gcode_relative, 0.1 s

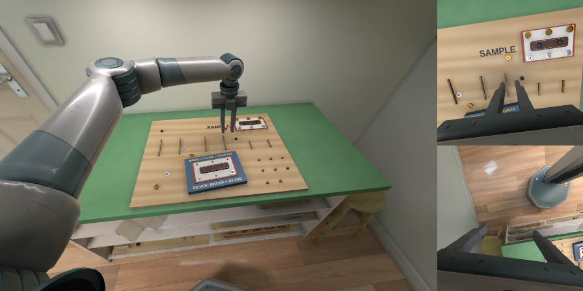R 347 -493 318, 0 0 -100, 0 100 0, 128. L 709 105 73, -1 0 -100, 34 -94 0, 28. Base. Head 12 44. Camera 135 16 544, 70 16 -70, 22 -98 0

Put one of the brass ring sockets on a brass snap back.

T2 G91 G1 X16.2 Y5.3 Z-4.1 A0.1 B0.0 C-2.3 S27.9
